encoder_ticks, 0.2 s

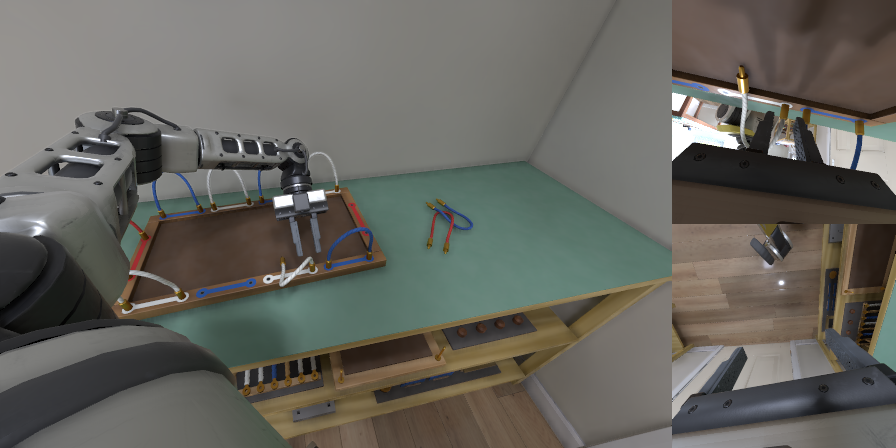R joints -3 134 6 132 -53 63 -109, 301 -290 1054, 0 0 -100, 56 83 0, 110. L joints 83 62 -105 76 -47 92 58, 375 311 904, -46 -56 -69, 77 -64 0, 28. Torso joints 420. Base. Head 35 41. Camera 109 49 1301, 61 44 -66, 58 -81 0
2015,3576,2114,3550,1441,2767,807,110,2998,2753,852,2917,1516,3096,2704,28,420,0,0,2048,2452,2519

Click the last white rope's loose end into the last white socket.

2016,3576,2114,3551,1441,2767,807,110,3036,2786,855,2970,1460,3077,2729,28,420,0,0,2048,2451,2519
